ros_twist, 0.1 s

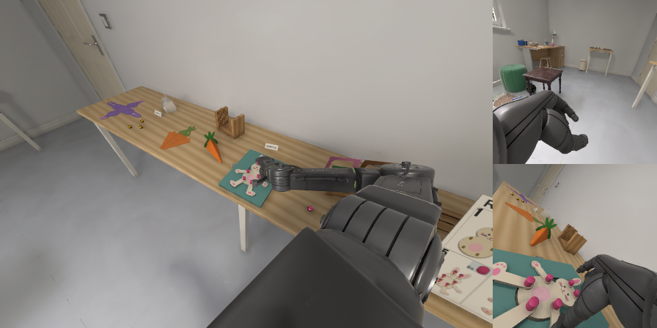R 445 -403 69, 35 -11 -93, 82 -45 36, 61, tips 12 -11 103, 13 89 104, 6 36 62, -8 34 56, -18 33 50. L 380 427 19, 56 -43 -71, -61 -79 -1, 14, tips 12 -20 105, 13 -58 105, 6 -37 62, -8 -34 55, -18 -33 50. Base. Head -40 46. Camera 113 -52 607, 53 -45 -72, -64 -77 0

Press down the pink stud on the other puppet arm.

right_twist: {linear: {x: 0.068, y: -0.080, z: -0.005}, angular: {x: 0.00, y: 0.00, z: 0.00}}
right_gripper: {position: 0.060}
right_thumb: {thumb_x: 0.000, thumb_y: 0.000, thumb_z: 0.000}
right_index: {index_x: 0.000, index_y: 0.000, index_z: 0.000}
right_middle: {middle_x: 0.000, middle_y: 0.000, middle_z: 0.000}
right_ring: {ring_x: 0.000, ring_y: 0.000, ring_z: 0.000}
right_little: {little_x: 0.000, little_y: 0.000, little_z: 0.000}
left_twist: {linear: {x: 0.000, y: 0.000, z: 0.000}, angular: {x: 0.00, y: 0.00, z: 0.00}}
left_gripper: {position: 0.014}
left_thumb: {thumb_x: 0.000, thumb_y: 0.000, thumb_z: 0.000}
left_index: {index_x: 0.000, index_y: 0.000, index_z: 0.000}
left_middle: {middle_x: 0.000, middle_y: 0.000, middle_z: 0.000}
left_ring: {ring_x: 0.000, ring_y: 0.000, ring_z: 0.000}
left_little: {little_x: 0.000, little_y: 0.000, little_z: 0.000}
cmd_vel: {linear: {x: 0.000, y: 0.000}, angular: {z: 0.00}}
head: {pan: 0.00, tilt: 0.00}
